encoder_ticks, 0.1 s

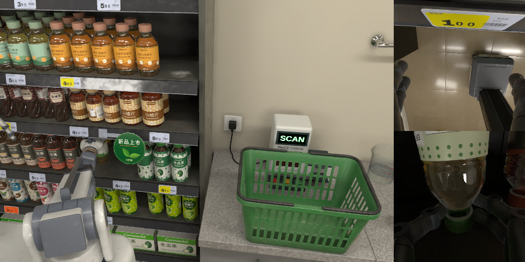R joints -24 69 81 -157 -29 68, 714 76 186, 97 22 10, -22 97 0, 29, tips 0 -23 145, 12 23 146, -12 24 146. L joints 27 105 137 0 -105 63, 532 415 239, 0 0 -100, 0 -100 0, 126, tips 0 75 145, 12 -74 147, -12 -74 147. Torso joints 715. Camera -427 -553 915, 85 13 -52, 15 -99 -1
1773,2829,81,264,1714,2826,29,0,-23,145,12,23,146,-12,24,146,2355,3237,137,2048,858,2765,126,0,75,145,12,-74,147,-12,-74,147,715

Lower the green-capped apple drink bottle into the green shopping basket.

1773,2830,81,264,1714,2826,15,0,-10,140,12,14,144,-12,12,143,2355,3237,137,2048,858,2765,126,0,75,145,12,-74,147,-12,-74,147,715
